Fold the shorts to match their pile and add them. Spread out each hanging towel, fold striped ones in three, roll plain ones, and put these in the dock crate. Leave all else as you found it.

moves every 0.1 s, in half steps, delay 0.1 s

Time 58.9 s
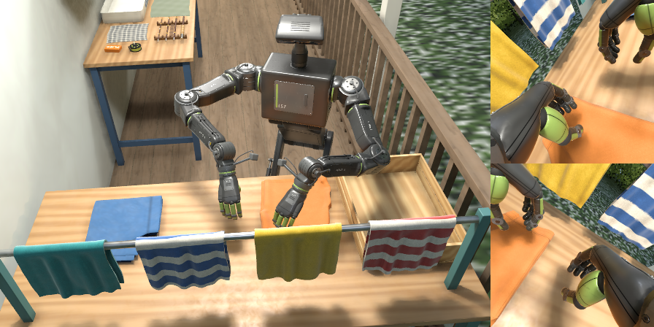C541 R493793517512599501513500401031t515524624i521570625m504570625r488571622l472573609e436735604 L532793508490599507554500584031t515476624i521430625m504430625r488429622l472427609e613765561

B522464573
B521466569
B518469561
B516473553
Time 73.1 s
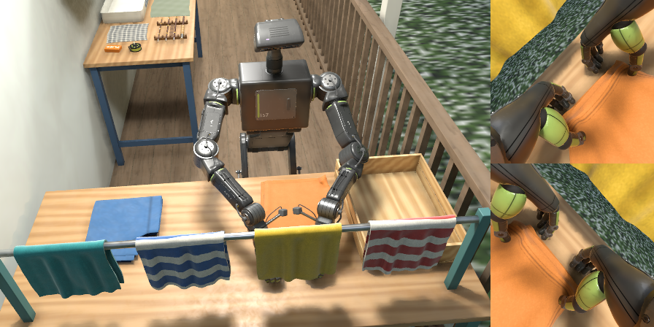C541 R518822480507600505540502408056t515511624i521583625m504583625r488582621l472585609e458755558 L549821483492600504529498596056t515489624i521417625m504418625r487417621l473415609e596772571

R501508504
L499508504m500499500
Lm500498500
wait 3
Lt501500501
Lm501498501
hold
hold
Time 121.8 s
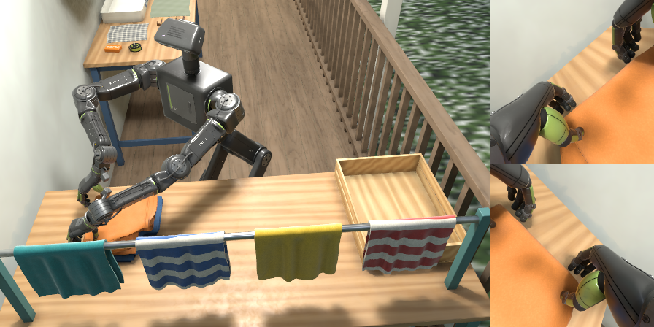C541 R345811553508600496406507468040t515519624i521574626m504574625r488574621l473577609e333738630 L348811509497600508599504490040t515481624i521425625m504426625r487425621l472424609e432760546

R499486503 L501486504
R498474501 L499472503
R498460501 L499458503
R499452503 L501450504500498500500
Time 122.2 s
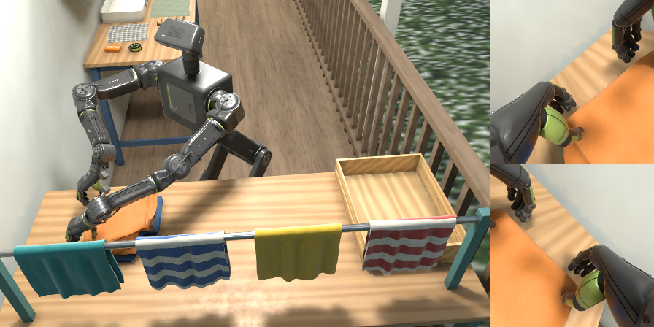C541 R344806553508600496406507468040t515519624i521574626m504574625r488574621l473577609e333736631 L347806509497600508599504490040t515481624i521425625m504426625r487425621l472424609e432758545

R503448503498496501500e498468507 L508446504500494500500
R508448506499490503500 L512446505499490498500
R513452508499488504500 L521450506499490496500
R514454510497488505500 L525450507499488498500e535496477
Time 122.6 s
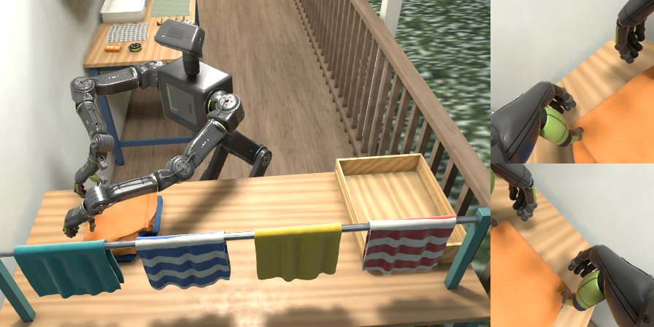C541 R346794554506600495408504461040t515519624i521574626m504574625r488574621l473577609e332729633 L350793510498600507600502497040t515481624i521425625m504426625r487425621l472424609e438758541

R518460511497486505500 L532458509499488498500
R521462512497486505500 L535458510501488497500
R523464514499484503500 L536462510501488497500
R526464515499482503500 L539464511499486498500
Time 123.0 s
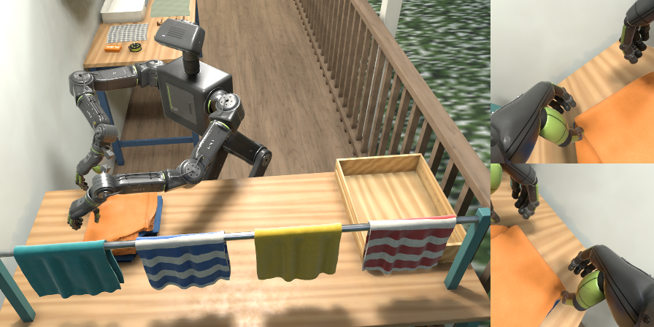C541 R350787556504600494412501453040t515519624i521574626m504574625r488574621l473577609e331724637 L356786511499600507600501506040t515481624i521425625m504426625r487425621l472424609e447759536

R528468514498480501500 L542468514499484498500
R532472515500478500500 L543470516502484499500
R534476515500476500500 L545474515502486499500
R534478515500478500500 L545480515500488500500
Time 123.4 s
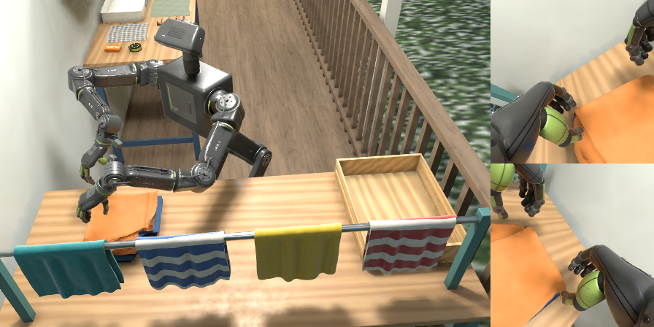C541 R356782559504600494421500439040t515519624i521574626m504574625r488574621l473577609e330721640 L365780514498600507598501517040t515481624i521425625m504426625r487425621l472424609e457761533

R529484512500484500500 L538484513500490500500
R522490510500488500500 L527490513501492497500
R513494507 L513494508
hold
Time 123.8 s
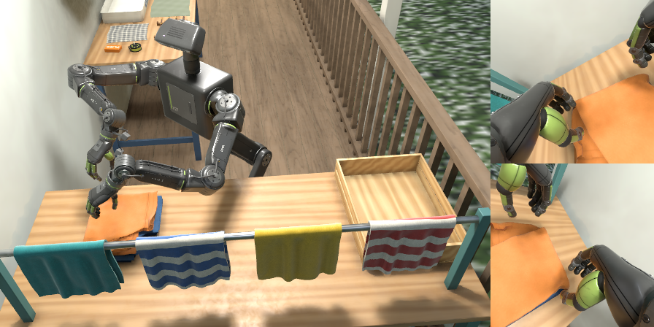C541 R361779560505600495427500432040t515519624i521574626m504574625r488574621l473577609e329720641 L371778516498600507597500524040t515481624i521425625m504426625r487425621l472424609e463762531

L501498502500500500500
hold
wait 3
L498498501
hold
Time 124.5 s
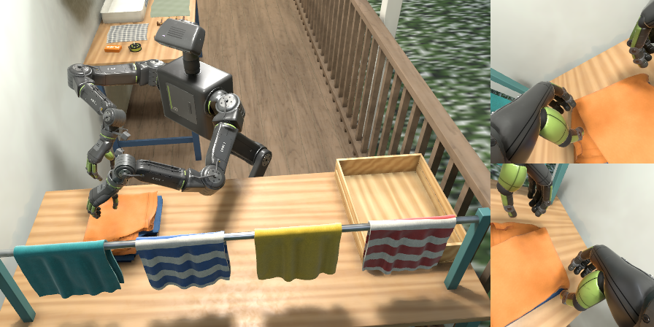C541 R361779560505600495427500432040t515519624i521574626m504574625r488574621l473577609e329720641 L371778516498600507597500524040t515481624i521425625m504426625r487425621l472424609e463762531

hold
hold
R501498502 B500500503
B500500511
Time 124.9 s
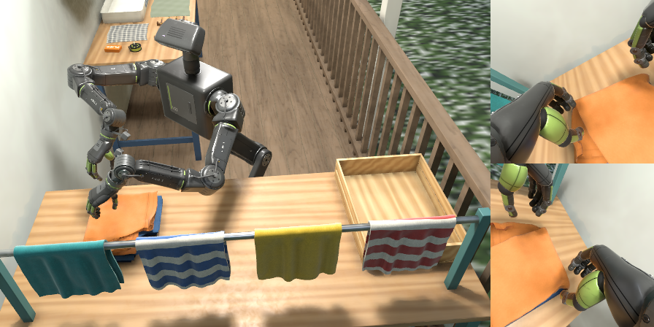C541 R361779560505600495427500431040t515519624i521574626m504574625r488574621l473577609e329720641 L371778516498600507597500524040t515481624i521425625m504426625r487425621l472424609e463762531

B500500522
B500499533
B501499544
L501496502 B501499554
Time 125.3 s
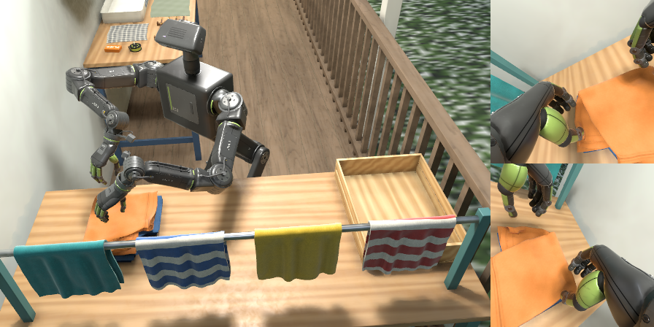C541 R369779553505600495434500425040t515519624i521574626m504574625r488574621l473577609e330720630 L384778509498600506594500533040t515481624i521425625m504426625r487425621l472424609e474762534

B500499563
B500499569
B501499573
B501499577
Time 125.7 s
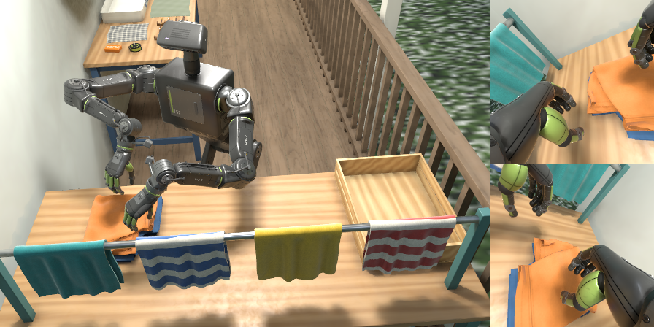C541 R390779539506600497451500413040t515519624i521574626m504574625r488574621l473577609e336720607 L413778500497600506586500551040t515481624i521425625m504426625r487425621l472424609e496762542

B501499578
B501499578
B500499575
B500499570
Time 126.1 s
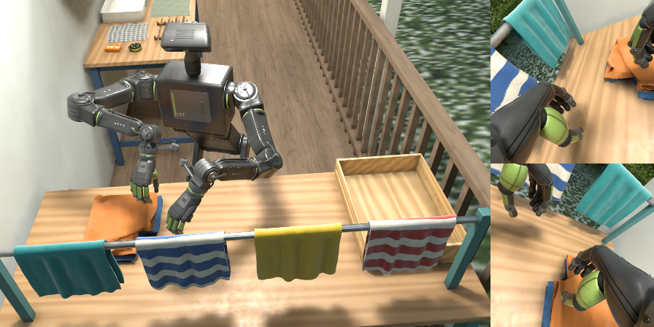C541 R417779529507600498472500404040t515519624i521574626m504574625r488574621l473577609e348720582 L448778496495600505571500570040t515481624i521425625m504426625r487425621l472424609e519762557

B501499563
L499498503 B501499556
B500500548
B500500538
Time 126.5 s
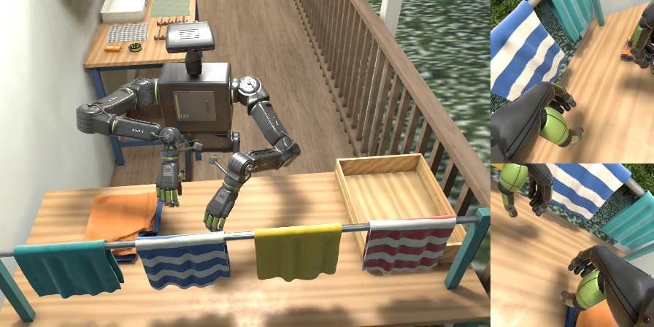C541 R438779526507600499489500401040t515519624i521574626m504574625r488574621l473577609e361720567 L475778499494600504558500581040t515481624i521425625m504426625r487425621l472424609e534762571

B500499526
B500499514
hold
hold
